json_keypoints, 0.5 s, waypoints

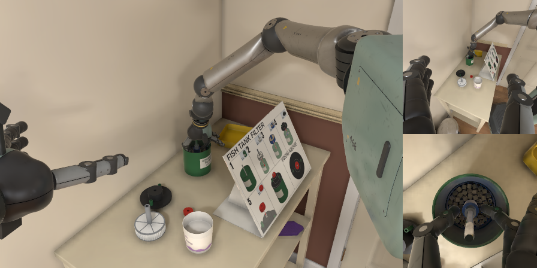R 468 -654 919, 14 -27 -95, -89 -46 0, 36, tips 0 -27 145, 23 101 131, 0 26 147, -23 101 130. L 579 85 1435, -15 -95 -29, -98 18 -7, 126, tips 0 76 145, 23 -74 147, 0 -74 147, -23 -74 147. Base. Camera 364 466 1713, 6 -84 -54, -100 -5 -3
{"right": {"points": [450.7, -622.2, 1033.3, 492.3, -641.5, 918.9, 442.8, -667.5, 918.9], "thumb": [0.0, -27.2, 145.1], "index": [23.0, 101.1, 130.6], "middle": [0.0, 26.4, 146.5], "ring": [-23.0, 101.4, 130.1]}, "left": {"points": [597.2, 198.8, 1469.5, 507.7, 98.1, 1429.5, 651.1, 72.4, 1440.1], "thumb": [0.0, 75.8, 144.9], "index": [23.0, -74.1, 146.5], "middle": [0.0, -74.1, 146.5], "ring": [-23.0, -74.1, 146.5]}, "base": [0.0, 0.0, 0.000]}

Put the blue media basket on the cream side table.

{"right": {"points": [450.0, -622.0, 1034.1, 488.0, -643.2, 919.7, 445.6, -665.4, 919.8], "thumb": [0.0, -22.6, 145.1], "index": [23.0, 102.8, 128.9], "middle": [0.0, 21.4, 146.5], "ring": [-23.0, 102.4, 129.1]}, "left": {"points": [597.3, 199.0, 1469.2, 507.9, 98.3, 1429.2, 651.3, 72.6, 1440.0]}, "base": [-0.1, 0.0, 0.000]}
